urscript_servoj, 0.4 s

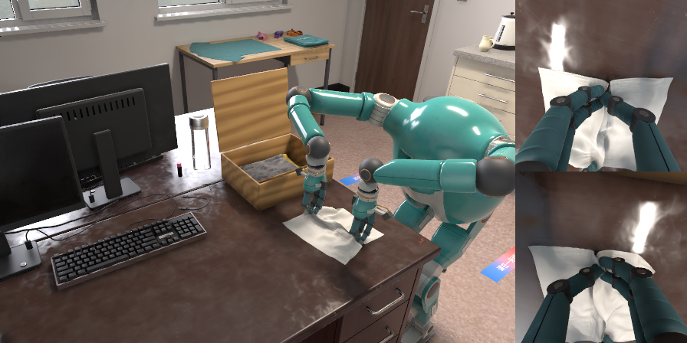R joints 121 62 -87 106 97 -80 -120, 508 -130 28, 0 0 -100, -99 -16 0, 0, tips 0 -6 145, 12 5 146, -12 5 147. L joints 134 52 -100 108 -78 70 90, 477 57 28, 1 -1 -100, 98 18 0, 0, tips 0 7 145, 12 -4 146, -12 -3 147. Torso joints 322. Base. Camera 1260 663 810, -48 -72 -51, -83 55 1
servoj([2.1138, 1.0861, -1.5115, 1.8488, 1.6880, -1.3972, -2.0931]) # right
rq_move(255) # right
set_thumb([0.000, -0.006, 0.145]) # right
set_index([0.012, 0.005, 0.146]) # right
set_middle([-0.012, 0.005, 0.147]) # right
servoj([2.3341, 0.9139, -1.7396, 1.8785, -1.3546, 1.2213, 1.5635]) # left
rq_move(255) # left
set_thumb([0.000, 0.007, 0.145]) # left
set_index([0.012, -0.004, 0.146]) # left
set_middle([-0.012, -0.003, 0.147]) # left
set_torso([0.322])
set_base([0.000, 0.000, 0.0000])

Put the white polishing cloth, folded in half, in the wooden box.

servoj([2.1630, 1.1032, -1.4694, 1.8462, 1.7450, -1.4642, -2.1007]) # right
set_thumb([0.000, 0.010, 0.137]) # right
set_index([0.012, -0.009, 0.140]) # right
set_middle([-0.012, -0.009, 0.140]) # right
servoj([2.3856, 0.9480, -1.6956, 1.8708, -1.2868, 1.2922, 1.5303]) # left
set_thumb([0.000, -0.010, 0.137]) # left
set_index([0.012, 0.007, 0.140]) # left
set_middle([-0.012, 0.011, 0.140]) # left
set_base([0.000, 0.000, -0.0001])
